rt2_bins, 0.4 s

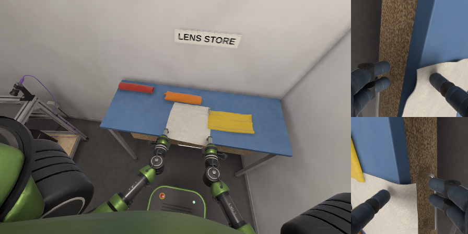R 428 -119 843, 62 5 -79, -79 2 -62, 49, tips 0 -34 146, 12 32 147, -12 32 147. L 439 121 834, 61 -4 -79, 79 8 61, 50, tips 0 35 145, 12 -33 147, -12 -33 147. Base. Camera 97 11 1670, 51 9 -86, 17 -99 0

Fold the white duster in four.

0 134 128 127 128 128 128 157 128 128 128 128 128 128 128 128 128 122 129 129 128 128 128 166 128 125 128 128 131 127 128 130 128 128 128 128
